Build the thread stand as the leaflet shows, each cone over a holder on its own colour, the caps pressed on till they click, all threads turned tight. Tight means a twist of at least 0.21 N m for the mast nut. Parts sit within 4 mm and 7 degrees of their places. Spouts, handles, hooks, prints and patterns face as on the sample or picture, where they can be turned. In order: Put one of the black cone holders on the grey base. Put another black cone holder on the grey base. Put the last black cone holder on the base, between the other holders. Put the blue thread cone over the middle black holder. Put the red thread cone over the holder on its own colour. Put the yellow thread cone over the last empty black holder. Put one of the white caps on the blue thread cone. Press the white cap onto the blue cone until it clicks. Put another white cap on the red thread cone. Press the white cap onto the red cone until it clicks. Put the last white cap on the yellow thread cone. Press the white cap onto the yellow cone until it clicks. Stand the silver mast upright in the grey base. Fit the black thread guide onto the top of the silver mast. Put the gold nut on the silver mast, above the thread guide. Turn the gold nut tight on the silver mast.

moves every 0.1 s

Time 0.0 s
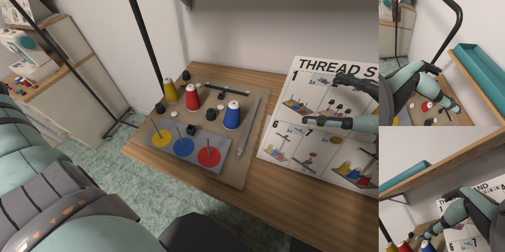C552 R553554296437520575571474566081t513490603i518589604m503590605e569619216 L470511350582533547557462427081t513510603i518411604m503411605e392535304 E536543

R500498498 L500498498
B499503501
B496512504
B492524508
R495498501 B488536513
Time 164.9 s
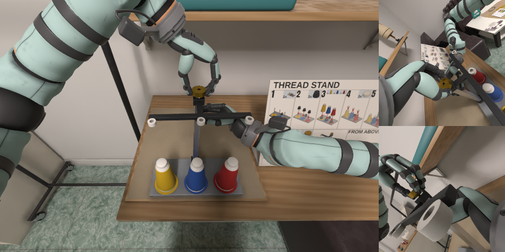C545 R508562319400495494494500600011t513526604i518549606m503550605e619559270 L507545319500600499400500497023t513477604i521442605m505442605e428541297 E500531

L500498498501544500500
L501498498501535500500
L500498498500531500500e531499503
L500498498500523500500e531509502
L500499499501511501500
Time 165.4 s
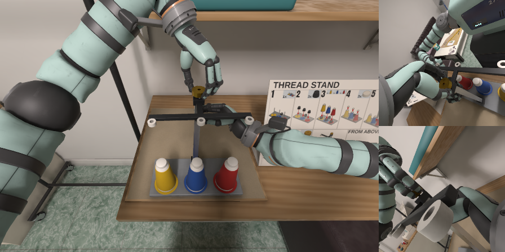C545 R508562319400495494494500600011t513526604i518549606m503550605e619559270 L507545319501600499420501559023t513478604i521443605m505443605e442542299 E500531

hold
Ri500488495
hold
hold
hold
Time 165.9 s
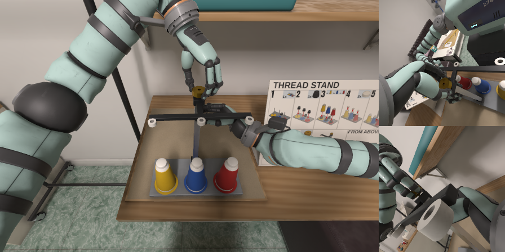C545 R508563319400495494494500600011t513526604i519549606m503550605e619559270 L507545319500600500421500561023t513478604i521443605m505443605e444542299 E500531

L498498499e503504500
hold
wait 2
Lt501485496i498509498m500507498
L498498498500499500500t500495499i499503499m500503499
L498498498500496500500t500501500i500499500m500499500
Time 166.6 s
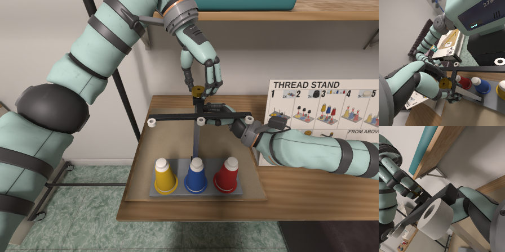C545 R508562319400495494494500600011t513526604i519549606m503550605e619558270 L507545319500600500421500561023t513478604i520442605m505442605e444543299 E500531

L499498499500490500500t500501500m500499500
L499498499500473500500t500501500i500498500m500498500
L498499498500456500500t500502500i500498500m500498500e477518500
L497499498500448500500t501505500i500495500m500496500
L498498499500447499500m500496500
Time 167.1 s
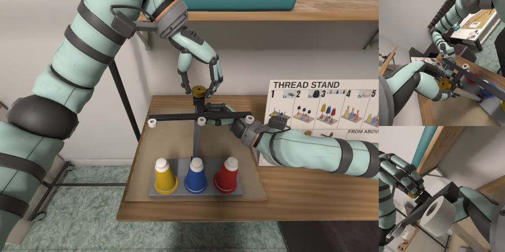C545 R508562319400495494494500600011t513526604i519549606m503550605e619559270 L506545319499600500400499505031t512481605i521438605m505438606e435548299 E500531

L499498499501447499500t500503500i499498500e478492496
L500499498500447500500m500500499
L500498498500447500500m500501500e488468494
L500498499500447500500m500501500
L500498499500447499500e506451490
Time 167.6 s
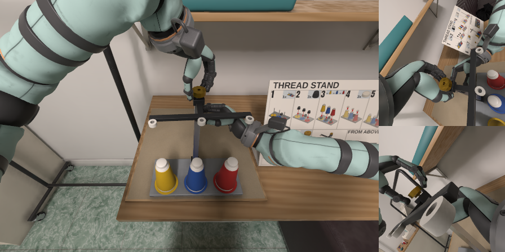C545 R508563320400495494494500600011t513526604i519549606m503550605e619559270 L506545319499600500434499425036t513484605i520436605m505437605e427533296 E500531

L500498499500446499500
L500498499500446500500
L499498499500447500500e535448479
L500498498501447500500
L500499498501446500500e551453466
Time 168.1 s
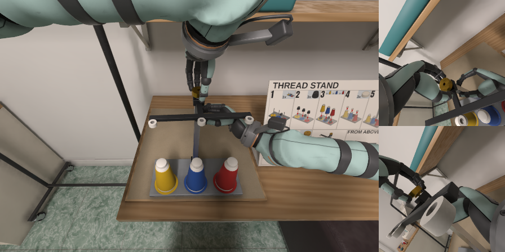C544 R508563320400495494494500600011t513526604i519549606m503550605e619559270 L507545319500600499529499404035t513484605i520436605m505437605e442504285 E500531

L499498499501446500500e557461462
L498497500501451500500
L498497500501470500500
L498499499500490500500
hold
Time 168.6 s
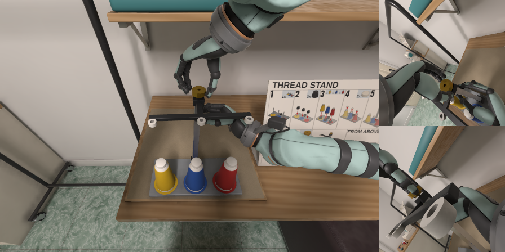C544 R508563320400494494494500600011t513526604i519549606m503550605e618559271 L506545319500600500588500452035t513484605i520436605m505437605e461492272 E500531

L498499499500500500500
hold
L500499498
Lt500497500i500503500m500503500
Lt500495500i500505500m500505500
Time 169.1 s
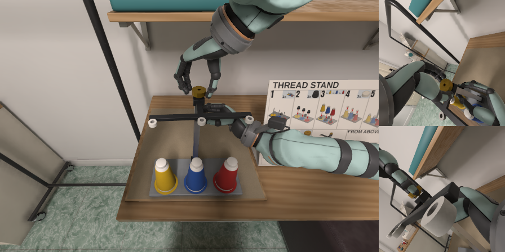C545 R508563320400495494494500600011t513526604i519549606m503550605e619559270 L506545319500600500588500453034t513484605i520437605m505437605e462492272 E500531

L498499499500501500500t500495500i500505500m500505500
Lt500501500i500505500m500505500
L499498499500501500500t500499500i500501500m500501500
L499498499500504500500t501493498i500502499m500502499
L499499499500510500500t501484496i499506498m500505497
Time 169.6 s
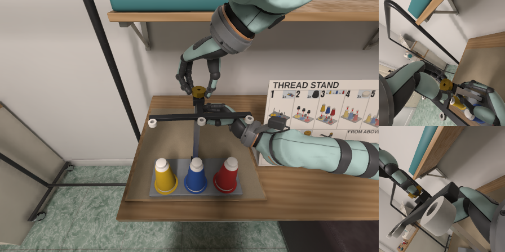C545 R508563320400495494494500600011t513526604i519549606m503550605e619559270 L507545319500600500587500451027t513482605i520442605m505443605e461492272 E500531

L498499499500526500500t502479494i499509497m500508496
Rt501517494i498487494m501496498 L498499499500544500500
L498499499500552499500i499509498m500508498
L498498499500554499500t500481495e446537531
L498498499500554499500
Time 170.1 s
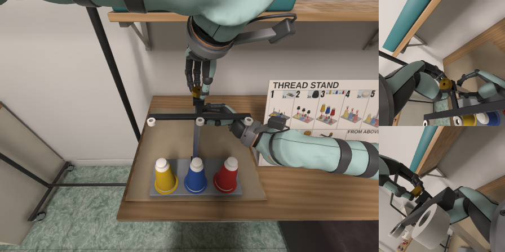C544 R508563320400495494494500600011t513526604i518549605m504550605e619559271 L507545319500600500537500407023t514479604i520443605m506444604e439501283 E500531

L499499499500554499500m499508497
L499499499500554500500
L498499499500553500500
L498499499500553500500e485554516
L499499500499554499500
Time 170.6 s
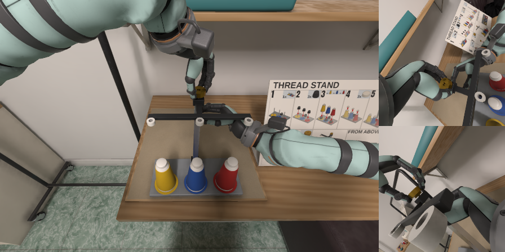C545 R508563320400495494494500600011t513526604i518549605m504550605e619559270 L507545319499600500433500426023t514478604i520442605m505443605e422527293 E500531

Ri499488496m500497499 L499499500499554499500
L500499499500554500500
L500499499500554500500
L500499499500552500500
L500499499500543500500
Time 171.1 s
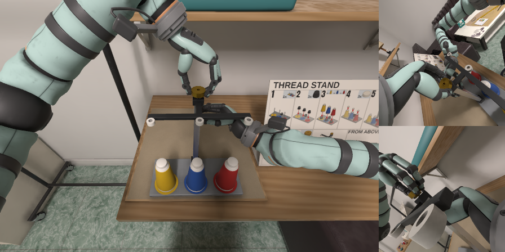C545 R508563319400495494494500600011t513526604i519549606m504550605e619559270 L506545319500600500402500517023t514478604i520442605m505443605e431541298 E500531

L500498499500534500500t499483495i499511497
L499498498500530500500e529500503
L499499499500523500500e532511503
L499499500501512500500
hold
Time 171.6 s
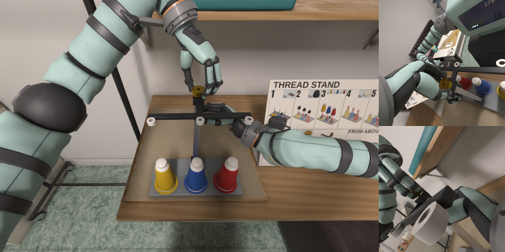C545 R508562319400495494494500600011t513526604i519549606m504550605e619558270 L507545319501600500421501561023t512478604i520443605m505443605e443542299 E500531

R499498498
hold
Lt500490498i499506499m500505499
L499498498500499500500t500499500i500501500m500501500
L499498498500497500500t500501500i500499500m500499500
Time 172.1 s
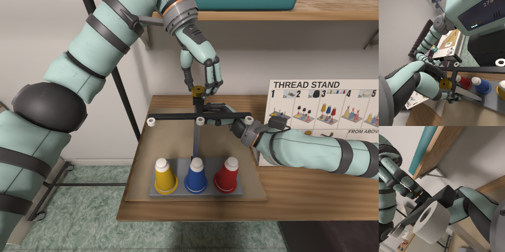C545 R508562319400495494494500600011t513526604i519549606m504550605e619558270 L507545319500600500421500561025t512479605i520442605m505442605e443542299 E500531

L499499498500495500500t500501500i500499500m500499500
L498499499500484500500t500502500i500498500m500498500
Rt502517495i498487495 L498499499500465501500t500502500i500497500m500498500e483516500
L498499498500452500500t500505500i500495500m500496500
L498498498500447499500t500504500
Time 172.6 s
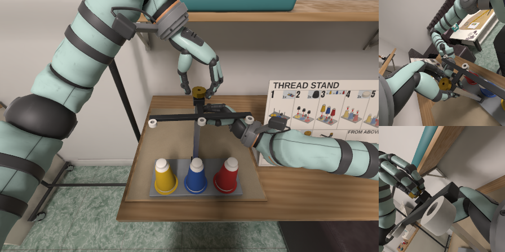C545 R508563319400495494494500600011t513526605i518549606m504551605e619559270 L506545319499600500402499518031t512482605i521438606m505439605e436547299 E500531

L499498498500447500500i499499500m501498500e476497497
L499499499500447500500
L500499499500447500500
L500498498500447500500e493464493
L500498498500447499500
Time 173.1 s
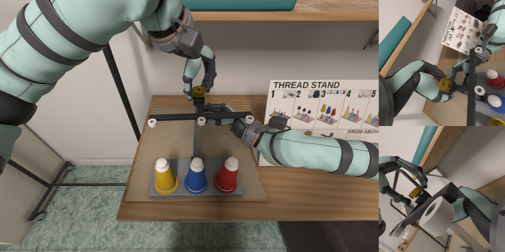C545 R508563319400495494494500600011t513526605i517550606m504551605e619559270 L507545319499600499441499420035t512485605i520437606m506437606e426536296 E500531

L500498499501447499500
L500498499500447500500
L500498499500446500500e532446481
L499498499500446500500
L499498498501447500500
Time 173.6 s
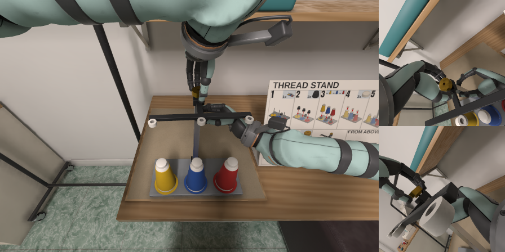C545 R508563320400494494494500600011t513526605i517550606m504551605e619559270 L506545319500600499536499407035t512485605i520437606m506437606e439506286 E500531

L499498498501447500500e553459467
L499498499500446500500e560468464
L499497500501456500500
L499497500502479500500
L498499499501495500500
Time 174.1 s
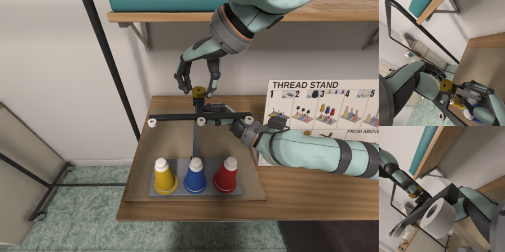C544 R508563320400494494494500600011t513526605i517550606m504551605e618559271 L506545320500600501588500453035t512485605i520437606m506437606e462492272 E500531

hold
hold
hold
hold
L500500498
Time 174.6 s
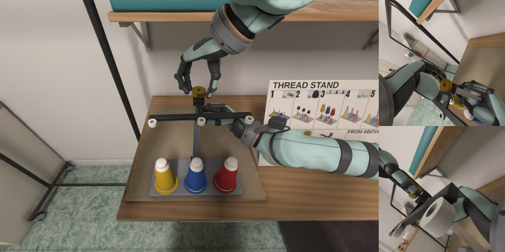C545 R508563320400495494494500600011t513526605i517550606m504551605e619559270 L507545319500600501588500453035t512485605i520437606m506437606e462492271 E500531

hold
hold
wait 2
Lt500494500i500505500m500506500
L500498498
L499498498500501500500t500494500i500506500m500506500
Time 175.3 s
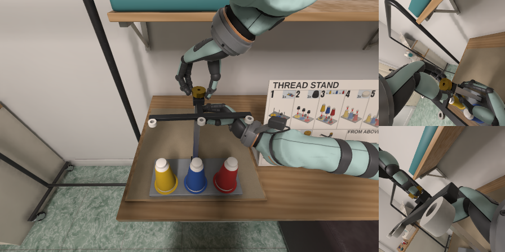C545 R508563320400495494494500600011t513526605i517550606m504551605e619559270 L507545319500600501588500452028t512481605i520440606m506441606e462492271 E500531

Lt500495500i500505500m500504500
L499498499500504500500t501493498i500504499m500504498
L499498499500510500500t502485496i499507498m499507497
L499499499499526500500t502479493i499510497m499509496
L498499499499543500500t501480494
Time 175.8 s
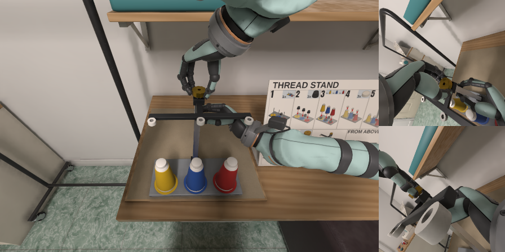C545 R508563320400494494494500600011t513526605i517550606m504551605e619559270 L507545319500600500581500441024t513479604i520442606m505443605e456493274 E500531

L498499499500552499500t501480494i499512497m500510497e446525529
L498499499500554499500
L498499499500553499500
L499499499500553499500e459550526
L500499499500553500500
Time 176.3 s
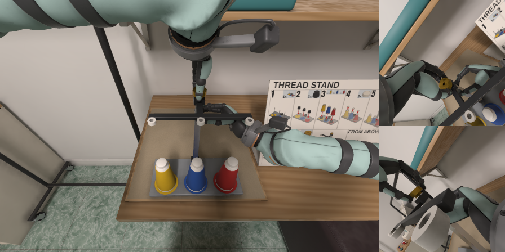C545 R508562319400495494494500600011t513526605i517549606m504550605e619559270 L507545319500600500486500401023t513478604i521442606m505444605e430511288 E500531

L499499499499553500500
L499499499499553500500e483552515
L499499499500553500500
L499498499500554500500
L500498498500554500500t501481494i498510497m500509497e515532510
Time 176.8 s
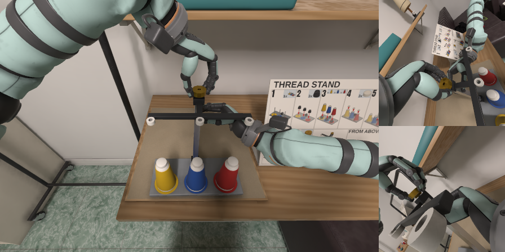C545 R508562319400495494494500600011t513526605i517549605m504550605e619558270 L507545319500600500409499459023t513478604i521442606m505444605e423535295 E500531

L500499499500553500500
L500499499500554500500t501482495m500508497
L500499498500554500500
L501498498500550500500t501481494e541498503
L501498499501531500500
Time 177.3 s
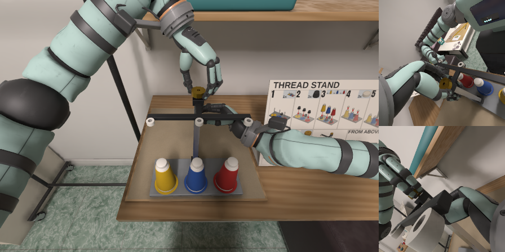C545 R508562319400495494494500600011t513525605i517549605m504550605e619559270 L507545319500600499416500554023t512478604i520442605m505444605e439540299 E500531

L500499499501511500500
Rt501519493i500489495m500498499
hold
hold
hold
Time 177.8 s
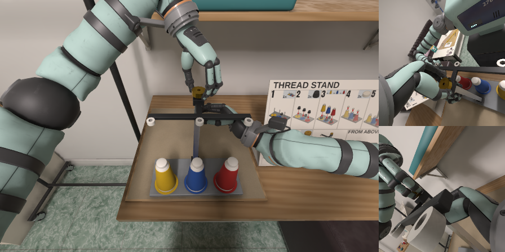C545 R508562319400495494494500600011t513526605i519549605m504551605e619559270 L507545319500600500421500562023t512478604i520442605m505444605e442540299 E500531

L500498498500499500500t501490498i499506499m500505499
L499498498500498500500t501500500i500500501m500501500
L498498498500496500500t500501500i500499500m500499500
L498499498500491500500t500501500i500498500m500498500
L498499498500473500500t500501499i500498499m500498499e485513501
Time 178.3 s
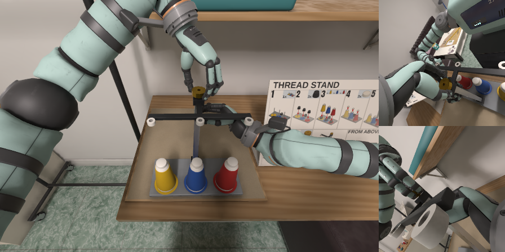C545 R508562319400495494494500600011t513526605i519549605m504551605e619559270 L507545319500600500417500555027t512481605i520441606m505442606e440541299 E500531

L499499498500456500500t500502500i500497500m500497500
L498498499500448500500t501505500i500496500m500495500
L498498499500447500500t501504500i500497500
L499499498500447499500t501502500i500499500e478487494
L500499498501447499500m501500500
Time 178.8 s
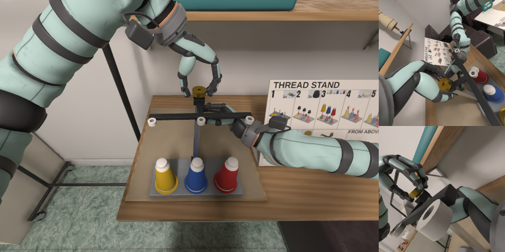C545 R508562319400495494494500600011t513527604i519550605m504551605e619559270 L507545319499600500403499475036t513485604i520437606m505437606e425540297 E500531

L500498499500447500500
L500498499500447500500e503460491
L500498498500447500500
L500498498500447499500
L500498499501446499500
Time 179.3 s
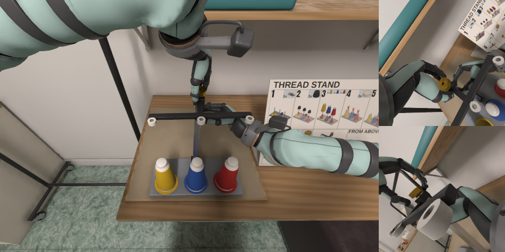C545 R508562319400495494494500600011t513527604i519550605m504551605e619558270 L507545318500600499479499402035t513485604i520437606m506437606e429516290 E500531

L500498499501446500500
L500498498500446500500
L499498498500446500500e552467475
Rt502517494i498487495m500496499 L499498499500447500500
L499499499501451500500
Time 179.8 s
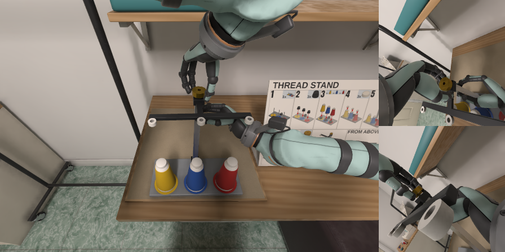C544 R508563320400494494494500600011t513527604i518550605m504551605e619559270 L507546319500600499572499431035t513485604i520437606m506437606e454494276 E500531

L499498499501470500500e536493483
L499498499501490500500
L498499499500498500500
hold
hold
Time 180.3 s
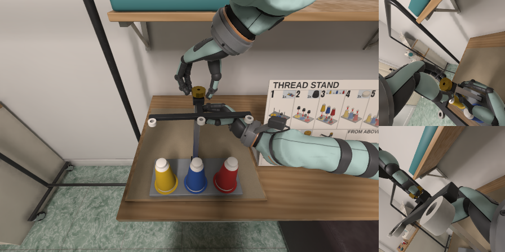C545 R508562320400495494494500600011t513527604i517550605m504551606e619559270 L507545319500600500588500453035t513485604i520437606m506437606e463492271 E500531

L500499499500501500500t500497500i500504500m500504500
L500498498t500495500i500506500m500506500
L499498498500501500500t500495500i500506500m500506500
Lt500496500i500505500m500505500
L499499499500504500500t500501500i500502499m500502499
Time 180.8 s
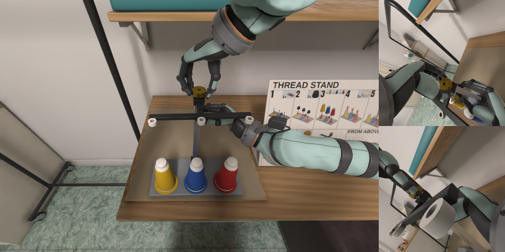C545 R508562320400495494494500600011t513527604i517550605m504551606e619559270 L507545319500600500588500452026t513481605i520441606m506442606e463492271 E500531

L499499499500510500500t500493498i499505498m499504498
L499499499500527500500t501485496i499509498m499507497
L498499499500544499500t501483495i499510498m500508497e453515525
L498499499500551499500t501486497i499509498m500506498
L498499499500553499500t501485496i498510497m500507498
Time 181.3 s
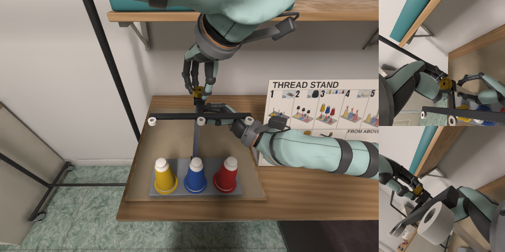C545 R508562320400495494494500600011t513527604i517550605m504551606e619559270 L507545319500600500554500416023t513479604i520442606m505444605e444497280 E500531

L499498498500554500500t501483495i498511497m500508497e450545529
L500498498499553500500t501482495
L499499499499553500500i499512497
Ri500489496 L499499499500553499500t502485496i499510497m500507497
L499498499500554499500t502487497i499509498m500506498
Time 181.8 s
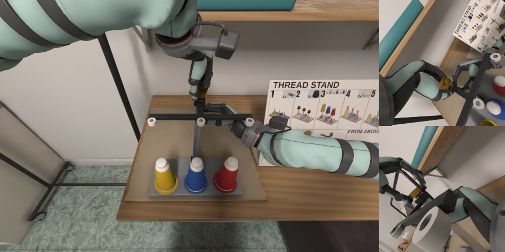C545 R508562319400495494494500600011t513526605i517549605m504550605e619559270 L507545319500600500449500414023t512478604i520442606m505444605e423522292 E500531

L499498499500554500500t502485496i499510497m500507497e496547513
L499499499500553500500t502483495i499511497m499508497
L500499498500553500500t502482495
L500498498500554500500t502482494
L500498498500554500500i498511497m500508497
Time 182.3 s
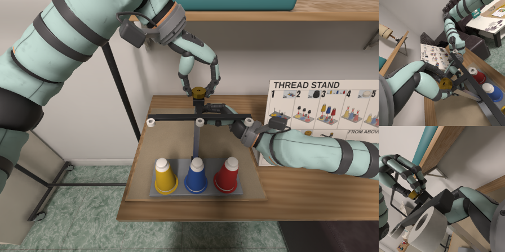C545 R508562319400495494494500600011t513526605i518549605m504550605e619558270 L507545319500600500401500488023t512479604i521443605m505444605e427540297 E500531

L500499499501553500500
L500498499501550500500e542498504
L500498498501531500500
L500499498501511500500
hold
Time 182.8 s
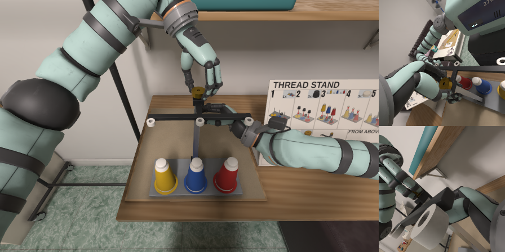C545 R508562319400494494494500600011t513526605i518549605m504550605e619558270 L507545319501600500421501562022t512478604i520443605m505444605e441540299 E500531

L498498498
Lt502487497i499509498m500506498
L499498498500499501500t501495499i500503499m500502499
L499498498500498501500t500501500i500499500m500499500
L499498498500495500500t500501500i500498500m500499500
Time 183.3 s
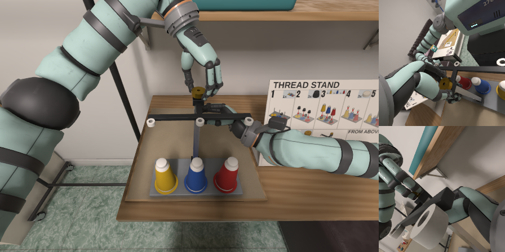C545 R508562319400495494494500600011t513526605i518549605m504550605e619559270 L507545319500600500421500561024t512479604i520442605m505444605e441540299 E500531

L498498499500490500500t500501500i500498500m500498500
L498499499500473500500t500502500i500498500m500498500
L498499498500456500500t501504500i500496500m500495500e473514499
L498498498500449499500m500495500
L499498498500447499500
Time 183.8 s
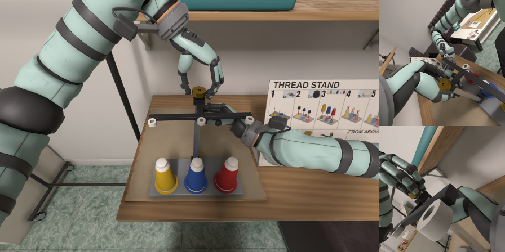C545 R508562319400495494494500600011t513526605i518549605m504550606e619559270 L507545319499600500401499516032t512483604i520438606m505439605e430543298 E500531

L499499498500447500500m501499500
L500499498500447500500e486476493
L500498499500447500500
L500498499500447499500
L500498498501447499500
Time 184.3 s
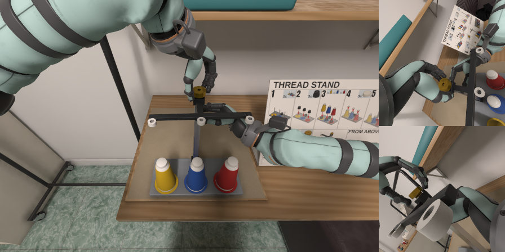C545 R508562319400495494494500600011t513526605i518549605m504550606e619558270 L507545319500600499442499419035t513485604i520436606m506437605e424527293 E500531

L500498498500446500500
L500498499500446500500e534452483
L500498499500447500500
L500498499500447500500
L500497498501446500500
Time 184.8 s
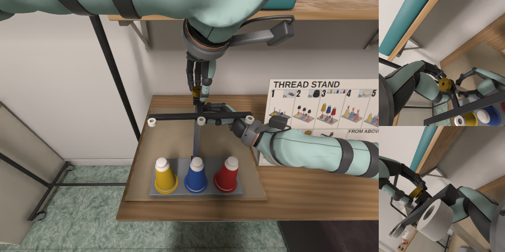C545 R508562319400495494494500600011t513526605i518549605m504550606e619558270 L507545319500600499538499408035t513485604i520436606m506437605e442500282 E500531

L500498498501446500500
L499498499500450500500
L499498499501470500500
L499498499501490500500
hold
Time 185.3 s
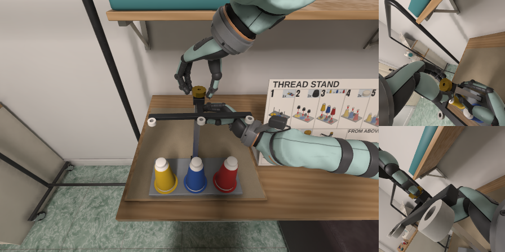C545 R508562319400494494494500600011t513526605i518549605m504550606e618558270 L507545319500600500588500453035t513485604i520436606m506437605e462492271 E500531

hold
hold
hold
Lt500495500i500506500m500505500
hold
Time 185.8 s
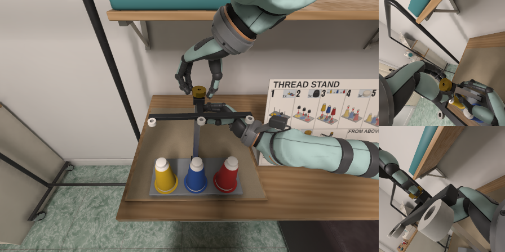C545 R508562319400495494494500600011t513526605i518549605m504550606e619558270 L507545319500600500588500452035t513484604i520437606m506437605e463492271 E500531

L498499499500501500500i500506500m500505500
Lt500497501i500505500m500505500
L499498498500504500500t500498499i499503499m500502499
L499498498500510500500t501489497i499506498m499504498
L499499499500526500500t501482495i499509497m499507497
